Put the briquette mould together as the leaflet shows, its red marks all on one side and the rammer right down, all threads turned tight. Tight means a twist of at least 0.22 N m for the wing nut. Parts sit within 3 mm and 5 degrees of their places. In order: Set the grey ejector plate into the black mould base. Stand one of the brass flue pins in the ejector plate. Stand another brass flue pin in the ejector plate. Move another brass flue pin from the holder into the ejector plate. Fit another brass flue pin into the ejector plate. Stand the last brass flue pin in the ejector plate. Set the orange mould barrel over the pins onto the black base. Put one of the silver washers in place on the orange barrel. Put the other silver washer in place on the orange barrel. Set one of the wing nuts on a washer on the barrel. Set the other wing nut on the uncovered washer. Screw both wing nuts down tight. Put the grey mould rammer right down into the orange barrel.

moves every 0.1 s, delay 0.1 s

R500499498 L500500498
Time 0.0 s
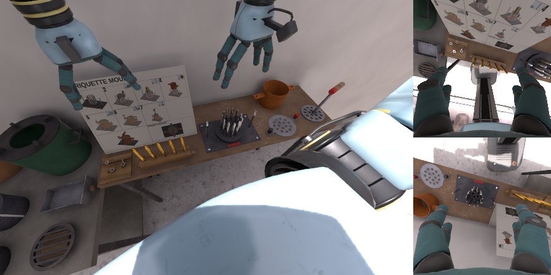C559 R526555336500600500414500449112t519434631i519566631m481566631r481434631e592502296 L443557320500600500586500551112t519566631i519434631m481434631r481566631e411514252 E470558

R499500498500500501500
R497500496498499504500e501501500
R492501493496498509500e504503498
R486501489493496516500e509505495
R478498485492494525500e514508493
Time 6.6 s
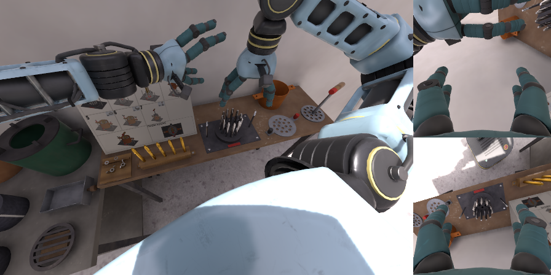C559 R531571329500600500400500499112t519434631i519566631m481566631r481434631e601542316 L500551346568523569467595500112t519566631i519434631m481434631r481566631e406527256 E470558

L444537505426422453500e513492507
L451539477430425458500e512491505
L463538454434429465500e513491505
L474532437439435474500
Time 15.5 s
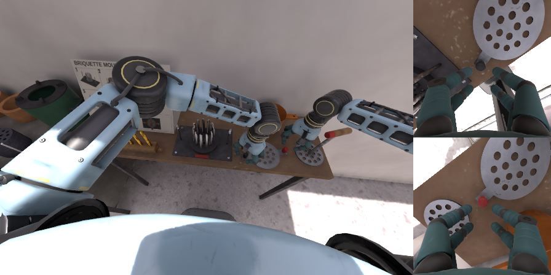C558 R593629327500600500419500559028t519477630i519521630m481521630r481479630e625554260 L542629313500600500569500428028t519523630i519479630m481479630r481521630e470548310 E507557

R498520498t500501502i500501503m500501503r500499503e497503506 L497519500t500499502i500500502m500500502r500500502
R498518499i500501503m500501503r500498503 L498517500i500499503m500499503r500501503
R499514498t500494503i500504504m500503504r500497504 L498513499t500505502i500492504m500497504r500503504
R500514498500499500500i500508504m500499502r500501502 Lm500501502r500499502
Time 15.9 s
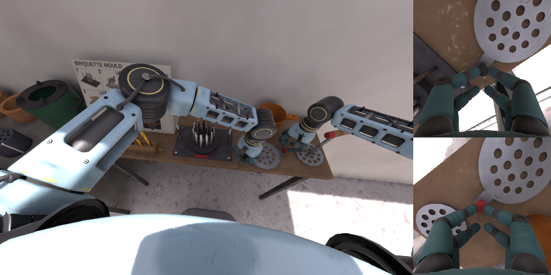C558 R593634327500600500419500559010t519484630i519509627m481513629r481487629e625555262 L542634314500600500569500428014t519518630i519488628m481487629r481513629e471551310 E507557

Rm500496501r500503501 Lm500503501r500497501
Ri500503501m500495500r500505500 Lm500505500r500495500
Rm500494500r500505500 Lm500505500r500495500
Rm500494500r500506500 Lm500505500r500495500
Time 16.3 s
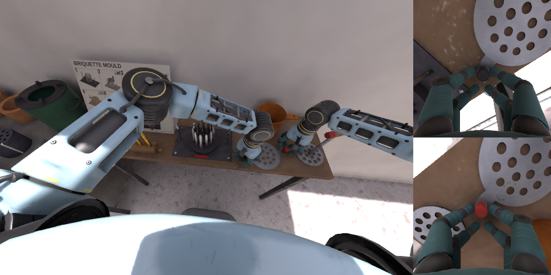C558 R593638326499600500419500559021t519480631i519517631m481511631r481488631e624556261 L542637313499600500569500428023t519521631i519482631m481488631r481512631e471552309 E507557

Rm500495500r500505500 Lm500505500r500495500
Rt500508497i500489496m500490495r500510495 Lt500499500i500503500m500503499r500497499
Rt500521492i500471486m500474483r500526483 L500500499t500486495i500521491m500520489r500480489
Rt500500501i500496500m500498499r500503499 Lt500496500i500504500m500503500r500497500
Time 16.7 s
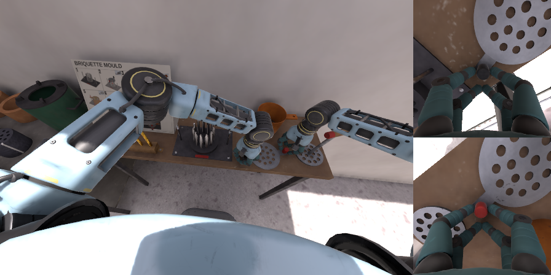C558 R593637327500600500419500559019t519481631i519516631m481506631r481493631e624556262 L542637313500600500569500428023t519521631i519482631m481493631r481507631e471552310 E507557

Rt500509497i500486495m500484492r500516492 Lt500498500i500503499m500505498r500495498
Rt500520490i500470483m500469479r500531479 Lt500487495i500521490m500522487r500478487
Rt500530482i500459469m500459463r500541464 Lt500475487i500536477m500536472r500464472
R499499500t500529483m500460464 Lt500471484i500541470m500540465r500460465
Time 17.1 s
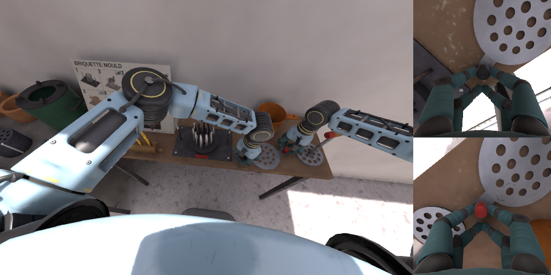C558 R593638327500600500419500559014t519483630i519514630m481505631r481495631e624556262 L542637313500600500569500428015t519517630i519486630m481495631r481505631e471552310 E507557

Rt500528484m500460464 Lm500540465r500460465
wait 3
R499487499 L498488500
R499475498500502499500 L496476501500502500500
R495463497500505499500 L490464505500505500500
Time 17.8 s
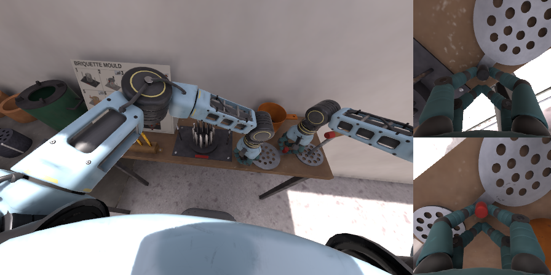C558 R593636327499600500419499559014t519484630i519514630m481504630r481495630e624556261 L542636313500600500569500428014t519516630i519486630m481495630r481505630e471552309 E507557

R491456494500509500500 L483457510500509500500e480475506
R487454492500513500500 L478453514500512500500
R484452491500515500500 L476452518500515500500
R483452490499516500500 L476452519500516500500
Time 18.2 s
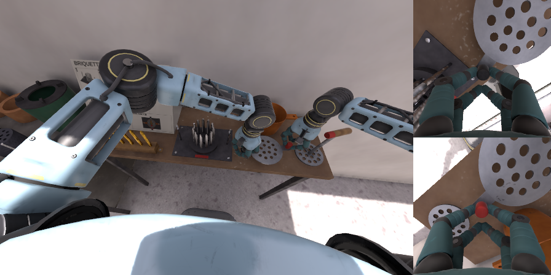C558 R590623325500600501425499566014t519484629i519514630m481504630r481495630e625552259 L538623317500600500562500421014t519516630i519487630m481495630r481505630e466545311 E507557

R481453489499516500500 L476453520500516500500
R479455488499518500500e499487501 L475455522500517500500
R475459487499519500500e497486505 L474459524500519500500
R471466487499522500500 L472467527500521501500
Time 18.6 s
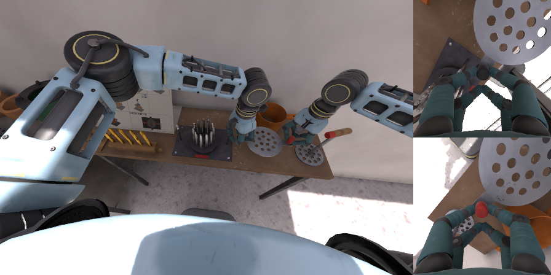C558 R584609322499600501438499579014t519484629i519514630m481504630r481495630e626549258 L531608323501600500547500412014t519516630i519487630m481495630r481505630e457538313 E507557

R467474486499523500500 L472475529500523501500e480493501
R464483485500524500500 L472483530500524501500e481496501
R461490485500525500500 L473490530500525500500e483498501
R460495485500525500500 L475495530500525500500e485503501
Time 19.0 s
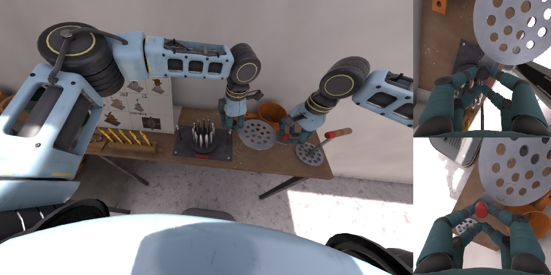C558 R574601318500600501460499591014t519484629i519514630m481504630r481495630e625545260 L523601332500600500523500403014t519516630i519487630m481495630r481505630e450536313 E507557

R458497486499526500500t500527485i500459468 L476497529501525500500
R457499486499526500500 L478498528501525500500
R455499487499526501500 L479499527501525500500
R454500487499525501500 L481499526500525500500
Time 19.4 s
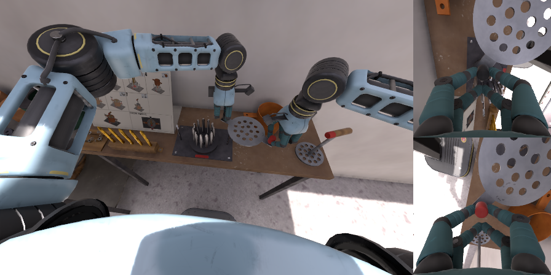C558 R561600314501600501486500599014t519484629i519514630m481504630r481495630e622544266 L516600342500600500496500400014t519516630i519487630m481495630r481505630e445536313 E507557

R453500488500525501500 L482499525500525500500
R451500489500525501500 L483499524500525500500
R450499490500525501500e470492533 L484499523501525500500
R449499491499526501500 L485500522501525500500
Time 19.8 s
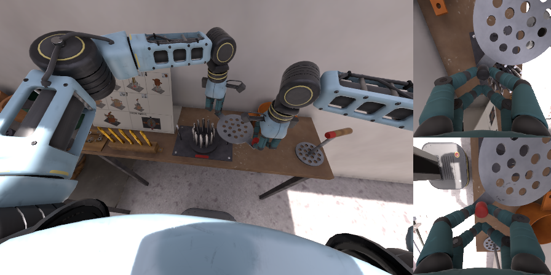C558 R547600311500600501514499599014t519484629i519514630m481504630r481495630e616543275 L511600350500600499469499405014t519516630i519487630m481495630r481505630e443538314 E507557

R448499492499526500500 L487499520501525500500
R447500493500526501500 L488499519500525500500
R447500494500525501500 L489499518500525500500
R446500496500525501500 L489499516500525499500e503502501
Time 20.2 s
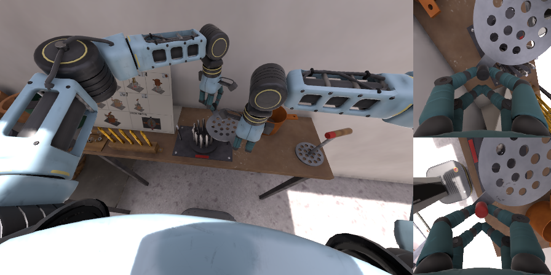C558 R531600309500600500540499591014t519484629i519514630m481504630r481495630e605540285 L507600356499600500444499417014t519516630i519487630m481495630r481505630e443540314 E507557

R446500497499525501500 L490499514501525499500
R445500499500525501500e449496524 L490499512501525499500
R445500500500525501500e451496520 L491499511501525500500
R452502501500522501500e454498516 L493501507500522500500
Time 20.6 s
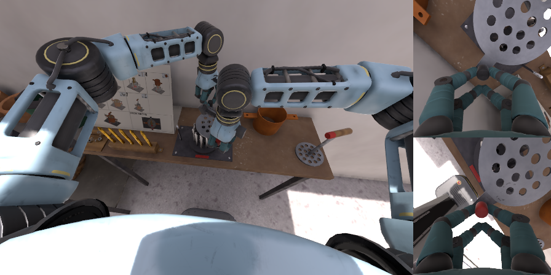C558 R514601309501600500563500577014t519484629i519514630m481504630r481495630e591539294 L504600361500600500424500435014t519516630i519487630m481495630r481505630e443541314 E507557

R461504502500518501500e464500511 L495503504500517500500
R474504502500512501500 L497503501500511500500
R485503501 L498502499501507500500
R493501500
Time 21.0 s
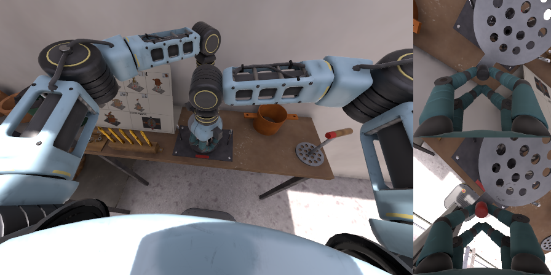C558 R502602310500600500577500564014t519484630i519514630m481504630r481495630e577538298 L502601363500600500413500451014t519516629i519486630m481495630r481505630e443542314 E507557

R497500499
hold
R499499499500501500500
R500499500
hold
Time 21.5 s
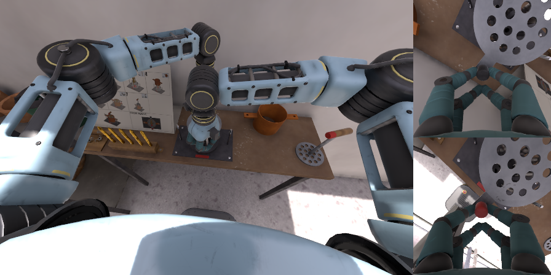C558 R501602310500600500578500563014t519484630i519514630m481504630r481495630e576538298 L502601363500600500412500452014t519516629i519486630m481495630r481505630e443542314 E507557

hold
L501499498
hold
hold
R499503498500499499500t500527486i500459467 L498503496499499499500
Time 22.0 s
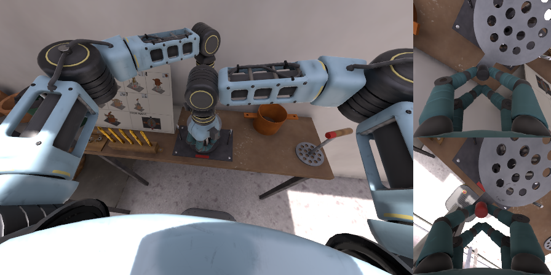C558 R501602310500600500578500563014t519484630i519514630m481504630r481495630e576538298 L502602363500600501412500452014t519516629i519486630m481495630r481505630e443542314 E507557

R499508496500499498500 L497508495499499497500
R498513496 L496513495
R499515497 L497515496
R500516499 L499516497
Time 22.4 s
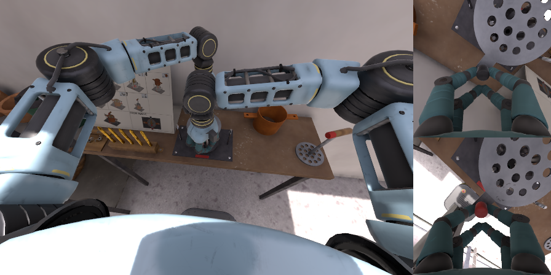C558 R501605310502600500577499563014t519484630i519513630m481504630r481495630e575539299 L501604362502600500412502452014t519516629i519486630m481495630r481505630e441543314 E507557

R501517499 L500517498i501540469
R501522499 L501522498
R500528499 L501528498
R500533500 L500533498e505514501
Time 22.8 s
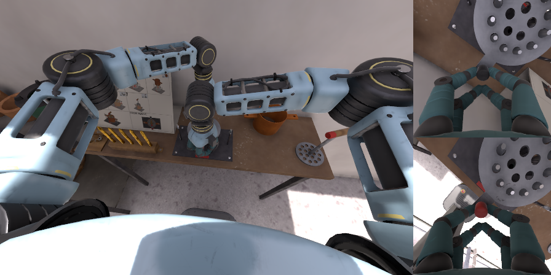C558 R501611310502600500577498563014t519484630i519513630m481504630r481495630e574542299 L501611362502600500413502452014t519516629i519486630m481495630r481505630e440546314 E507557

R500537500 L500537498
R500538499 L500538498
R501538499 L500538497
R501532499 L500533498
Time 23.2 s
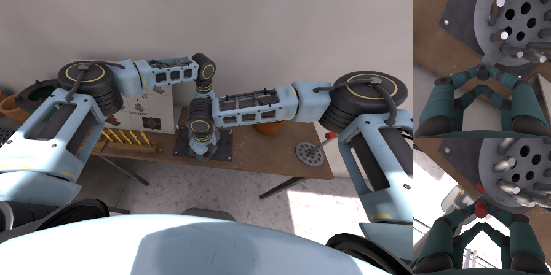C558 R501623310502600499577498563014t519484630i519513630m481504630r481495630e573548300 L501623362502600500413502452014t518516629i519486630m481495630r481505630e442551314 E507557

R501525499 L500526497
R500515499 L500516497
hold
hold
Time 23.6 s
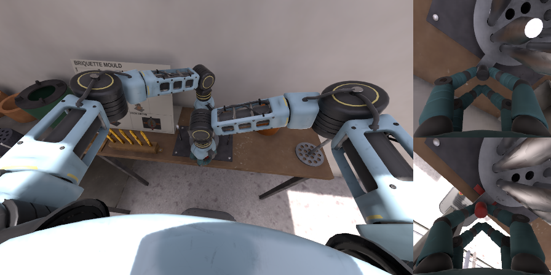C558 R501631309502600500577498563014t519484630i519513630m481504630r481495630e572553300 L501631362502600500413502452014t518516629i519486630m481495630r481505630e443556314 E507557

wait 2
Rt500514494i500476487m500476485r500524485 Lt500486494i500524488m500523486r500477486
Rt500501500i500501500m500499500r500499500 Lt500500501i500499500m500500501r500501500
Rt500498500i500502500m500502500r500498500 Lt500502500i500498500m500498500r500502500
R500497500t500496500i500504500m500504500r500496500 L500498498t500504500i500496500m500496500r500504500
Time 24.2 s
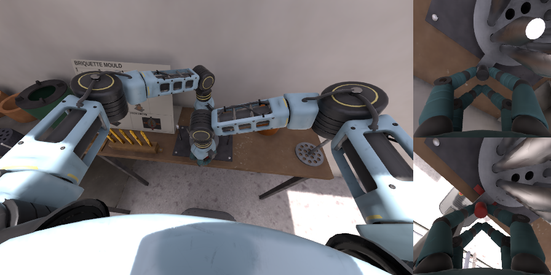C558 R501631310502600500577498563016t519482630i519515630m481505631r481493631e572553300 L501631362503600500413502452017t518517630i519485630m481494631r481506631e443557315 E507557

R500483499t500492500i500508500m500513499r500488499e501489501 L501483499t500508500i500493500m500487499r500512500
R500466499t500490501i500509501m500516500r500486500 L501464499t500509501i500492500m500485500r500515500
R500450498t500494501i500505501r500487500 L500446499t500504501i500495500m500487500
R501440498t500501500 L499436499t500499501e496469500
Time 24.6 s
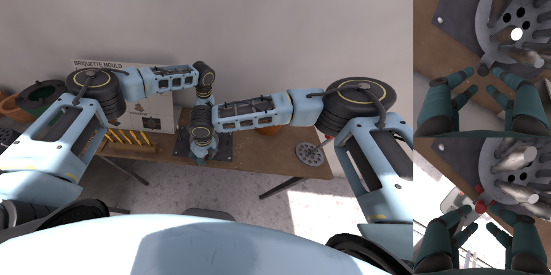C558 R501626310502600500577499563033t519473631i519522631m481517631r481482631e573551300 L501625362503600500413502452032t518525630i519478630m481482631r481518631e442555314 E507557

R501435498t500504500e507469496 L497432499
R506435498t500504500 L492433499t500496500i500504500m500502500r500498500
R525446496500499500500 L470447500500503501500t500495500i500504501r500497500
R546459497500496500500 L448464498500509501500
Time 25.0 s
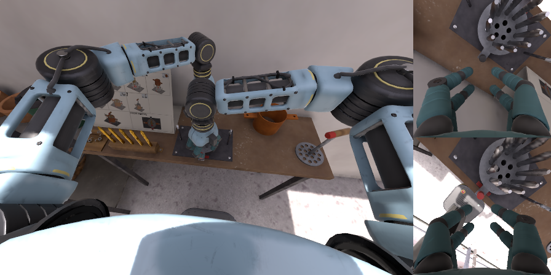C558 R502606310502600500577499563030t519476631i519523631m481523631r481477631e575541299 L500604362503600500412502452028t518522631i519478630m481479631r481521631e440544314 E507557

R563476505500484500500 L440483489500524501500t500497499i500504499m500505499r500495499
R571487517499471499500 L444494478501539501500t500491497i500514495m500516495r500485495e444498484
R568495529499457499500 L455502469501552502500t500500501i500501500m500500501r500500501e451500483
R563498537499448499500 L465505463501559502500t500502501i500498501m500497501r500503501e457500482
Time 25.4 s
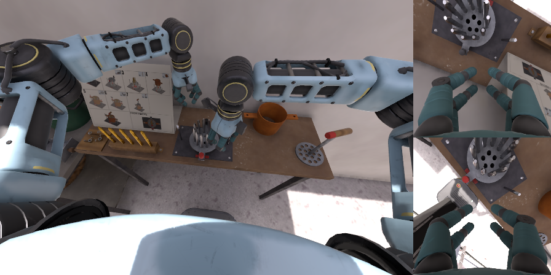C558 R520598313501600501565499576030t519477631i519523631m481523631r481477631e591538294 L483598359502600501403502477013t518515629i519486629m481487629r481513629e424541311 E507557

R558499542499443499500 L471506460500561502500
R555499544499441499500 L473507459499562501500
R554499545500440499500e517505488 L474507459499562501500
R554500545500440500500 L474507459499563501500
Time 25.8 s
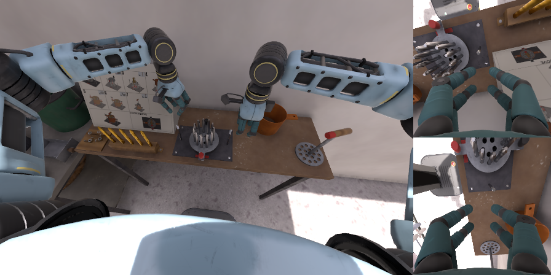C558 R538597326501600500510500600030t519477631i519523631m481523631r481477631e603541287 L473600347501600501409501541021t518519631i519482631m481482631r481518631e410541304 E507557

R554500545500440500500 L475506459500563501500m500499500e468505476
R554500545500440499500 L475506459500563501500e470504475
R554499545501440499500 L476506460500561501500
R554500545501441499500 L475507462499558501500
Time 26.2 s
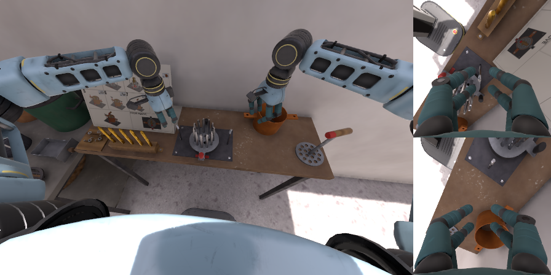C558 R556597342500600499441500580030t519477631i519523631m481523631r481477631e607543284 L464602333501600501462499592022t518519631i519482631m481481631r481518631e397543295 E507557

R553500545501441500500 L472510469499549501500
R552503543501442499500 L468513478499538501500
R547513538501448499500 L466515487499523501500
R539524532501456499500e486511512 L468515495
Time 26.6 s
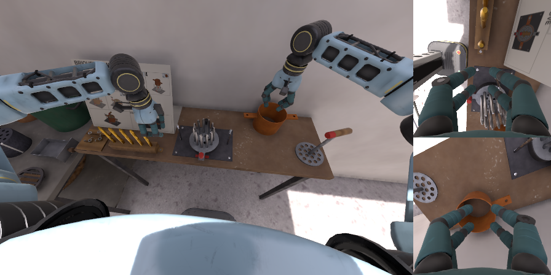C558 R571597355499600500407499537030t519477631i519523631m481523631r481477631e606545286 L456605326500600501505499600022t518519631i519482631m481481631r481518631e391546288 E507557

R527534522501470499500e489511508 L477511498
R516536512501483499500e492513507 L486507500500501500500
R508528505
hold
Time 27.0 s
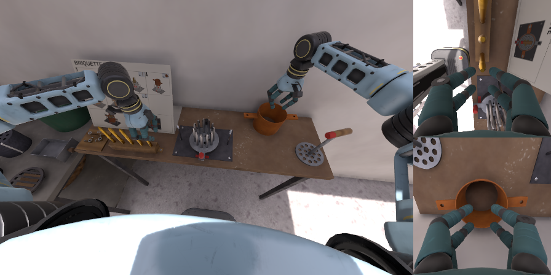C558 R579607362499600499400499506030t519477631i519523631m481523631r481477631e602548288 L449608325500600500511500599022t518519631i519482631m481481631r481518631e387548281 E507557

R501506499
hold
hold
hold
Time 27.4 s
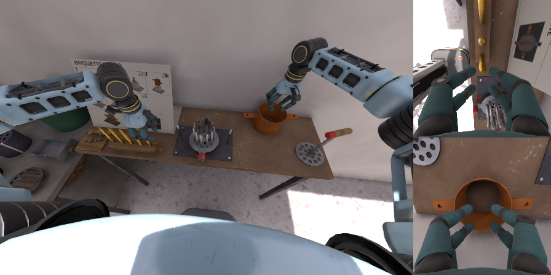C558 R579609362500600500400500505030t519477631i519523631m481523631r481477631e602550289 L448608325500600500511500599022t518519631i519482631m481481631r481518631e386548281 E507557

hold
hold
R501499498 L501499499
hold
hold
R501500499
R501500499
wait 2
Ri500501500m500501500
Rt500489502i500511502m500511502r500489502
Rt500465501i500536501m500536501r500464501
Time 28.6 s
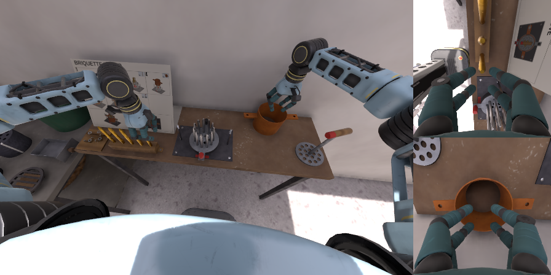C558 R580610362500600500400500505030t519477631i519523631m481523631r481477631e602550289 L449608325500600500511500599022t518519631i519482631m481481631r481518631e386548281 E507557

Rt500444492i500554493m500554493r500446493
Rt500442481i500560481m500560481r500440481
Rt500461481i500544479m500544479r500456479
Rt500481486
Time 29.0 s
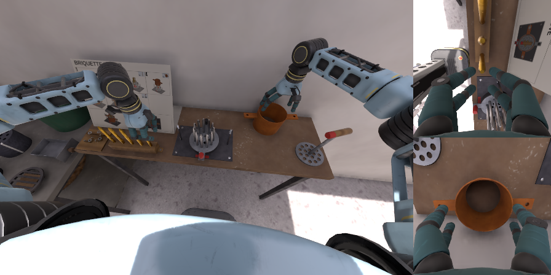C558 R580610362500600500400500505112t519425626i519570629m481570629r481430629e602550289 L449608325500600500511500599022t518519631i519482631m481481631r481518631e386548281 E507557

hold
hold
L498499499
L496499498
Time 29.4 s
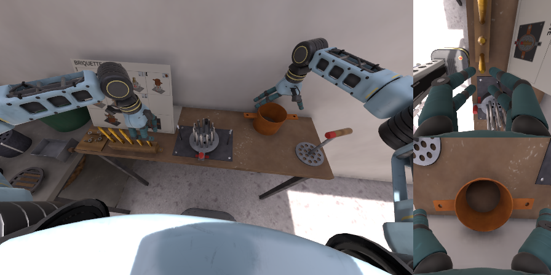C558 R580610362500600500400500505112t519408615i519594613m481594613r481407614e602550289 L449608325500600500511500599022t518519631i519482631m481481631r481518631e386548281 E507557

Rr500499499 L496499498
hold
hold
hold
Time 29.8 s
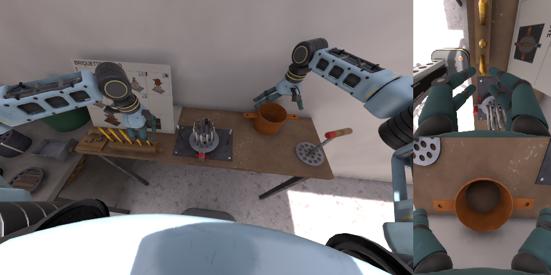C558 R580610362500600500400500505112t519409615i519594613m481594613r481407614e603550289 L448608325500600500511500599022t518519631i519482631m481481631r481518631e386548280 E507557

hold
L499500499t500498499i500502499m500503499r500497499
L498500499t500495499i500508498m500508498r500492498
Lt500496500i500504500m500504500r500496500
Lt500497501i500503501m500503501r500497501
L499499499t500497501i500502501m500502501r500498501
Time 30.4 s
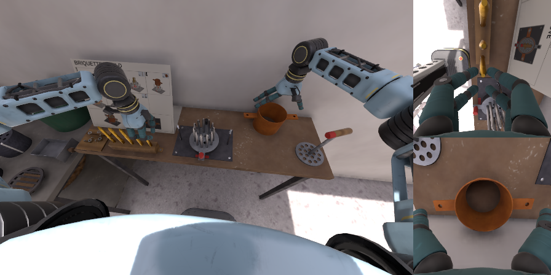C558 R580610362500600500400500505112t519409615i519594613m481594613r481407614e602550289 L447608325500600500511500599013t518515630i519486630m481486630r481514630e385548279 E507557

Lt500496501i500503501m500503501r500497501
Lt500495500i500504500m500505500r500496500
Lt500499500i500499500m500505500r500495500
Lm500505500r500495500
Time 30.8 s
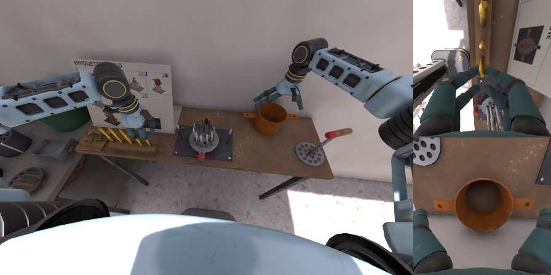C558 R580610362500600500400500505112t519409615i519594613m481594613r481407614e602550289 L447608325500600500511500599009t518512632i519487632m481489631r481511631e385548279 E507557

Li500500499m500505500r500495500
Lt500498499i500502499m500503500r500497500
Lt500493498i500509497m500506497r500494497
Lt500489495i500515494m500512493r500488493
Lt500487495i500519492m500516491r500484491
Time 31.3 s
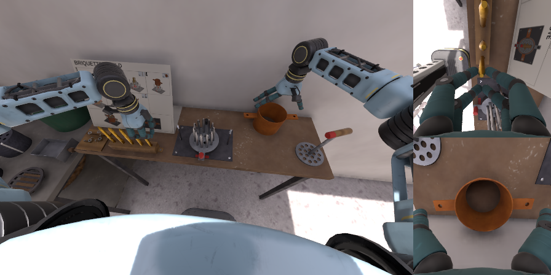C558 R580610362500600500400500505112t519409615i519594613m481594613r481407614e602550289 L447608325500600500511500599009t518512631i519487631m481493631r481507631e385548279 E507557

hold
hold
L501483499t500489495
L501466499
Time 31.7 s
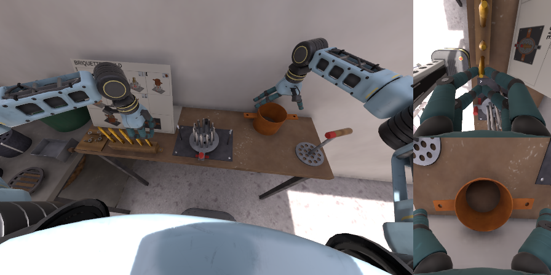C558 R580610362500600500400500505112t519409615i519594613m481594613r481407614e602550289 L447608325500600500511500599007t518510631i519487631m481494630r481505630e385548279 E507557

L505450500
L511444500e508483511
L521445501e515479520
L532449502e521476527
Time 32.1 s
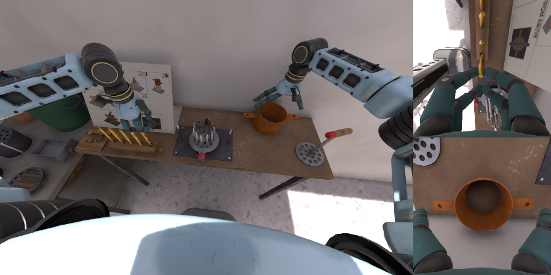C558 R580610362500600500400500505112t519409615i519594613m481594613r481407614e603550289 L448596325500600500511500599007t518510631i519487631m481494630r481505630e386545280 E507557

L544457503e529475534
L554463504e537476539
L561471504e545477541
L566476504e551478540
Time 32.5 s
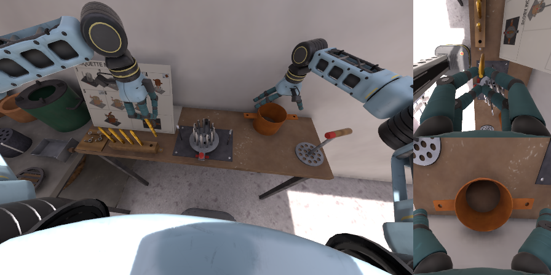C558 R580610362500600500400500505112t519409615i519594613m481594613r481407614e603550289 L460582327500600500511500599007t518510631i519487631m481494630r481505630e394538289 E507557

L568483504i500519491e554481537
L569489504e558484534
L569495504e558488529
L566499505e559491525
